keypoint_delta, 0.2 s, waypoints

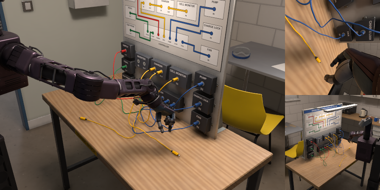R 98 640 951, 12 82 -56, 79 26 56, 15, tips 13 20 104, 13 59 106, 5 36 62, -8 34 55, -18 33 50. Base. Camera 1568, 0 45 89, 100 0 0

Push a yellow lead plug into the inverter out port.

R488530500553491501541484504t500500500i500500500m500500500r500500499l500500500 B500500500
